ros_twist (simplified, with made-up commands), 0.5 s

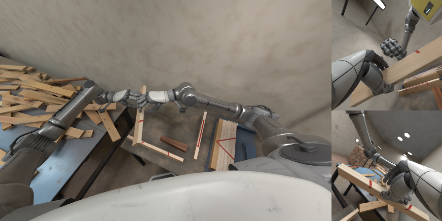R 475 35 336, 1 61 -79, 9 79 61, 27, tips 15 29 134, 25 72 136, 6 73 136, -11 73 131. L 551 65 295, -21 -77 -60, 10 60 -80, 49, tips 13 -18 134, 24 -83 135, 6 -83 135, -11 -84 131. Base. Head -10 54. Camera 128 -13 804, 57 -10 -82, -18 -98 0

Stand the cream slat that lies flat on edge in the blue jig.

right_twist: {linear: {x: 0.002, y: 0.007, z: -0.012}, angular: {x: 0.00, y: -0.01, z: 0.01}}
right_gripper: {position: 0.027}
right_thumb: {thumb_x: 0.000, thumb_y: 0.000, thumb_z: 0.000}
right_index: {index_x: 0.000, index_y: 0.000, index_z: 0.000}
right_middle: {middle_x: 0.000, middle_y: 0.000, middle_z: 0.000}
right_ring: {ring_x: 0.000, ring_y: 0.000, ring_z: 0.000}
left_twist: {linear: {x: 0.000, y: 0.000, z: 0.000}, angular: {x: 0.00, y: 0.00, z: 0.00}}
left_gripper: {position: 0.034}
left_thumb: {thumb_x: 0.000, thumb_y: 0.000, thumb_z: 0.000}
left_index: {index_x: 0.000, index_y: 0.000, index_z: 0.000}
left_middle: {middle_x: 0.001, middle_y: -0.001, middle_z: 0.002}
left_ring: {ring_x: 0.000, ring_y: 0.000, ring_z: 0.000}
cmd_vel: {linear: {x: 0.000, y: 0.000}, angular: {z: 0.000}}
head: {pan: 0.00, tilt: 0.00}
